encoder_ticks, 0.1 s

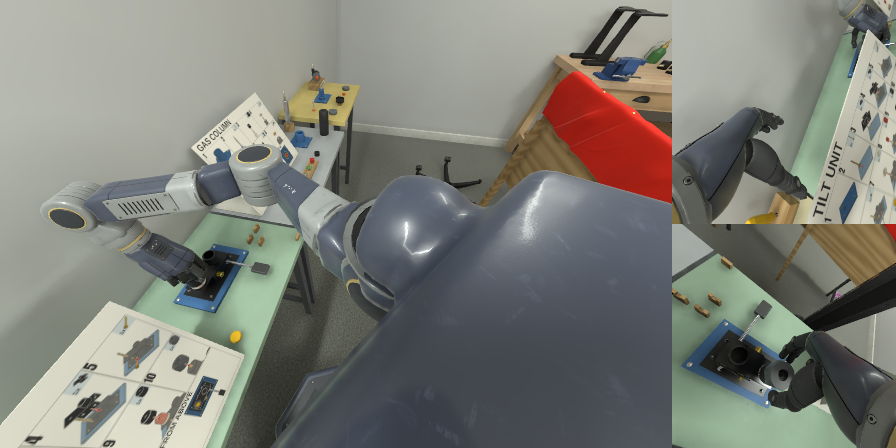R joints 9 85 -88 52 94 -108 -155, 533 -89 121, 24 8 -97, -91 -32 -26, 53, tips 15 13 124, 24 81 125, 6 81 125, -10 40 66, -21 39 60. L joints 83 79 -44 110 92 -99 3, 387 346 325, 0 0 -100, -94 35 0, 96, tips 15 12 123, 21 -106 124, 4 -106 125, -13 -107 122, -28 -104 102. Torso joints 568. Base. Head -57 50. Camera 75 -63 624, 34 -54 -77, -84 -54 0
2149,3012,1043,2637,3114,816,282,53,15,13,124,24,81,125,6,81,125,-10,40,66,-21,39,60,2993,2946,1544,3300,3098,916,2080,96,15,12,123,21,-106,124,4,-106,125,-13,-107,122,-28,-104,102,568,0,0,2048,1394,2619

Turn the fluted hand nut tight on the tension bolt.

2149,3013,1036,2637,3118,821,274,53,15,13,124,24,80,125,6,81,125,-10,40,66,-21,39,60,2993,2945,1543,3300,3097,917,2080,96,15,12,123,21,-106,124,4,-106,125,-13,-107,122,-28,-104,102,568,0,0,2048,1395,2619
